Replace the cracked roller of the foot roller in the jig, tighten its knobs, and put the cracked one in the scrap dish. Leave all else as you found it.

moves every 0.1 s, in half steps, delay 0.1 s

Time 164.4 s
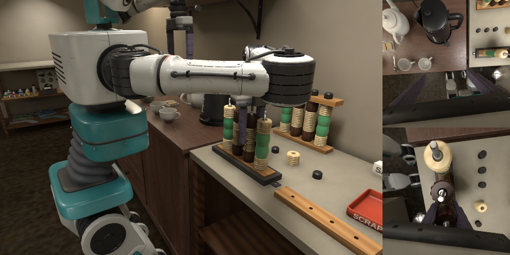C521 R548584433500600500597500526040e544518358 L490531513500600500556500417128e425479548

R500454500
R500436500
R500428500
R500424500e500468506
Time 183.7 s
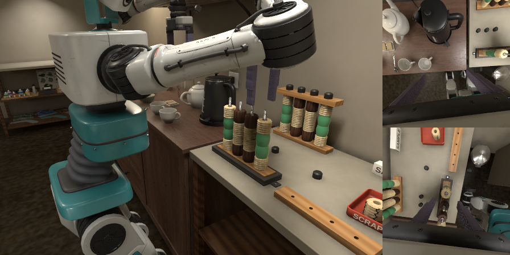C521 R553548422500600500413500451070e539500353 L490531513500600500556500417128e425480548

R541500410
R543506412e468520447
R540520414
R538538419
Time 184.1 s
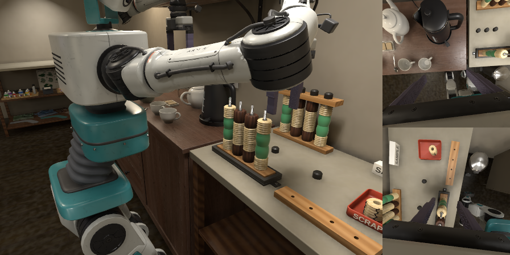C521 R562549403500600501413500451070e533506340 L490531513500600500556500417128e425480548

R534558428
R529570438
R525576442
R526578444
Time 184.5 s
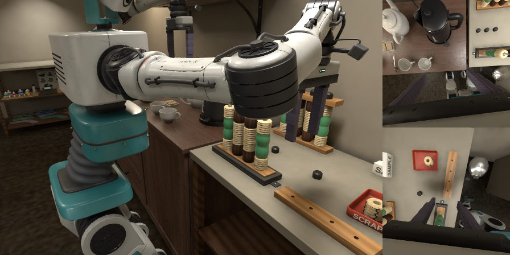C521 R569562387500600500413500451070e526513331 L490531513500600500556500417128e425480548

R526578444
R526576444
R525578448
R521580455
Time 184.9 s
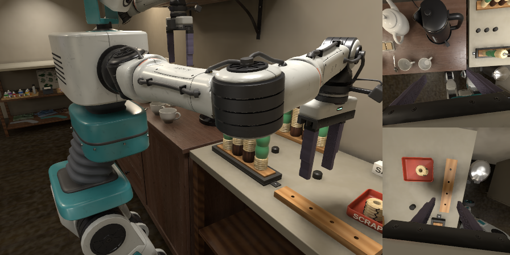C521 R575580375500600500413500451070e520518325 L490531513500600500556500417128e425480548

R513576468
R509566480
R504548493
R501528499
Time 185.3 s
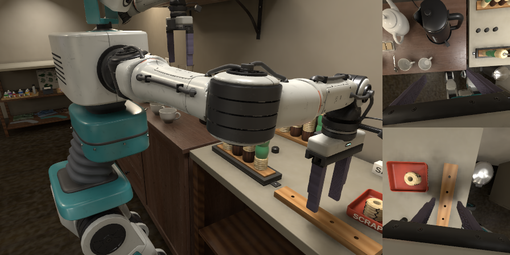C521 R578595369500600500413500451070e518520324 L490531513500600500556500417128e425480548

R500512500
hold
hold
hold
R500508500
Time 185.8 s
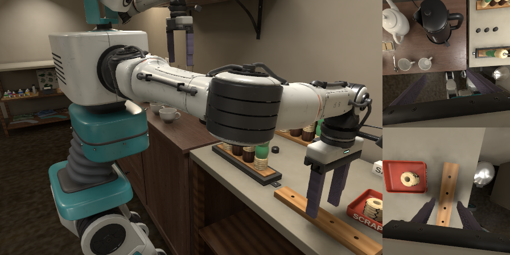C521 R578598369500600500413500451070e519520324 L490531513500600500556500417128e425480548

R500518500
R500528500
R500532500
R500528500
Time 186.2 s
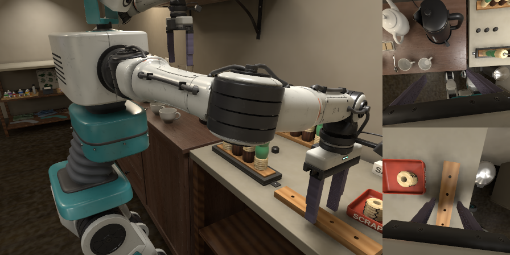C521 R578603369500600500413500451070e519520324 L490531513500600500556500417128e425480548

R500520500500500500460
R500510500500500500460
R500504500500500500460
hold
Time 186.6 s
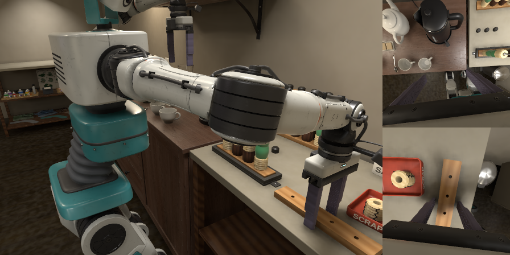C521 R578606369500600500413500451070e520520325 L490531513500600500556500417128e425480548

hold
R500500500500500500460
R500500500500500500490
R500500500500500500490
R500500500500500500490
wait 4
R500488500
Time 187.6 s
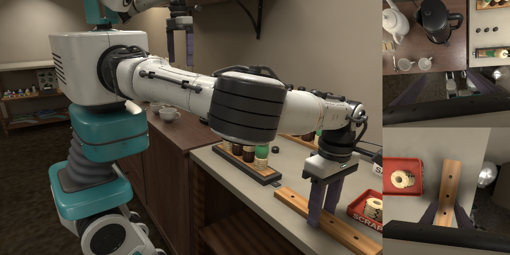C521 R578606369500600500413500451047e520520325 L490531513500600500556500417128e425480548

R500474500
R501450504
R507430513
R518420530
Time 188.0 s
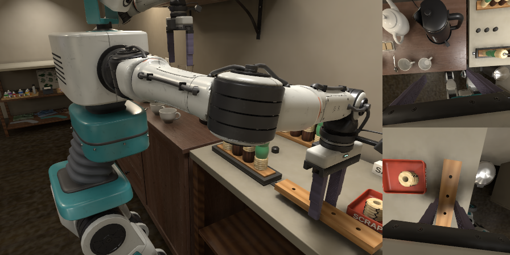C521 R578599369500600500413500451047e519520324 L490531513500600500556500417128e425480548

R529420547e536482535
R537430564e551472550
R543440576e556466560
R535444583
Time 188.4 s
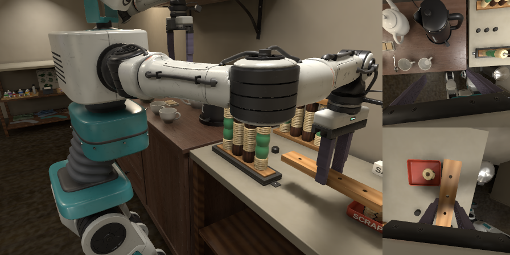C521 R585582381499600500413500451047e526516331 L490531513500600500556500417128e425479548

R523440584
R503440583
R486438580
R472436577
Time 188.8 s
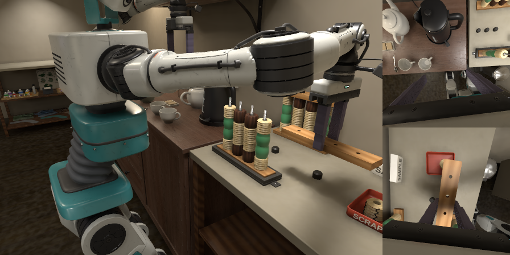C521 R588569399500600500413500451047e536510344 L490531513500600500556500417128e425480548

R459436576
R455438574
R452442574e512466541
R448450575e509464541
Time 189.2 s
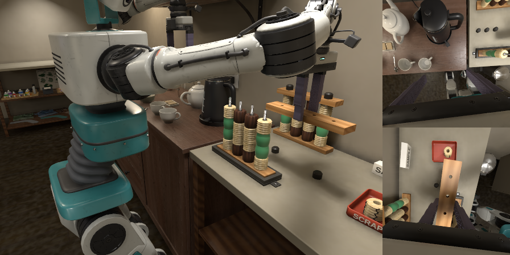C521 R579555416500600500413500451047e540504352 L490531513500600500556500417128e425480548

R442460575
R435476577
R429490574
R434500564
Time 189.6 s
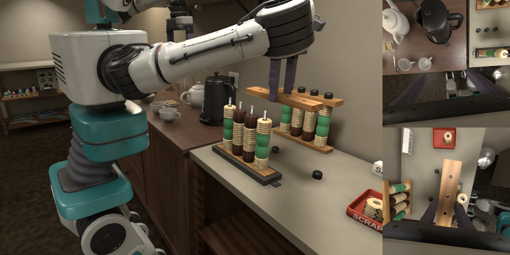C521 R566548433500600500413500451047e542498362 L490531513500600500556500417128e425479548

R443504553
R460506539e501488524
R476504524
R490500510
